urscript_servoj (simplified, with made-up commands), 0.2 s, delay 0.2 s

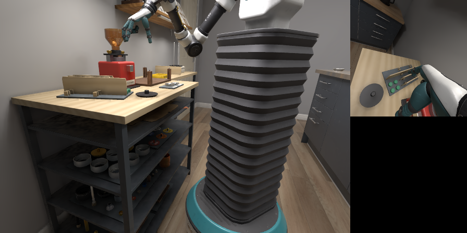R joints 13 34 129 33 -98 16, 443 -312 1094, 1 -1 -100, 100 10 1, 96, tips 15 -13 123, 24 106 124, 6 107 125, -10 40 66, -21 39 59. Torso joints 454. Base. Camera 720 560 1025, -46 -83 -32, -88 48 2
servoj([0.2260, 0.5940, 2.2509, 0.5817, -1.7038, 0.2836])
rq_move(0)
set_thumb([0.015, -0.013, 0.123])
set_index([0.024, 0.106, 0.124])
set_middle([0.006, 0.107, 0.125])
set_ring([-0.010, 0.040, 0.066])
set_little([-0.021, 0.039, 0.059])
set_torso([0.454])
set_base([0.000, 0.000, 0.0000])

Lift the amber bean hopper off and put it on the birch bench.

servoj([0.2588, 0.9849, 2.1159, 0.8413, -1.4987, 0.4575])
set_ring([-0.010, 0.041, 0.065])
set_base([0.000, 0.000, 0.0004])
